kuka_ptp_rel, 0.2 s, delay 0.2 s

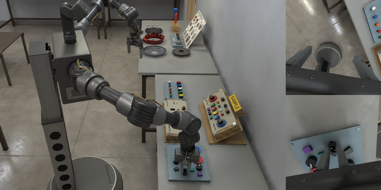R joints 93 64 -121 75 -63 8 32, 477 -599 42, 0 0 -100, -95 32 0, 20. L joints 130 36 -127 115 -66 23 12, 481 283 269, 0 0 -100, 47 -88 0, 110. Torso joints 746. Camera 1 -1415 1069, 25 80 -54, 95 -30 0

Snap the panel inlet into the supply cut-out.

R: PTP_REL {A1 3.33, A2 0.93, A3 0.85, A4 1.72, A5 -3.91, A6 -0.25, A7 0.13}
R: GRIP(0.0)
